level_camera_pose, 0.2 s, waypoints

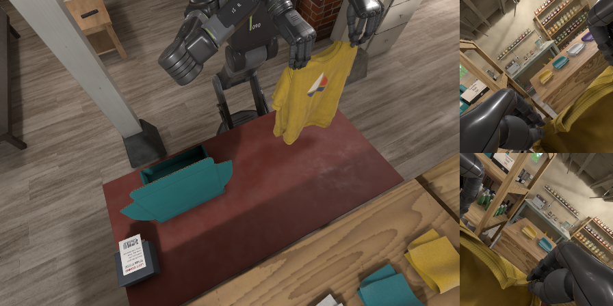R 184 468 548, 17 95 -25, 54 -30 -79, 0, tips 14 40 125, 22 49 125, 3 50 125, -13 47 121, -28 49 109. L 352 467 630, 9 95 -29, -26 30 92, 0, tips 14 -41 125, 21 -52 126, 4 -50 125, -13 -47 122, -28 -49 109. Base. Camera 932, -4 88 48, 100 5 0
R546617387517595475554470421000t500500500i500500500m500500500r500500500l500500500 L588617407509595471474530592000t500500500i500500500m500500500r500500500l500500500 B500500500

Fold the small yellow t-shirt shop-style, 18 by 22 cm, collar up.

Rt506536481i496479490m502490494l500501500 L588617408t506464481i498521490m501508496r500499500l500499500
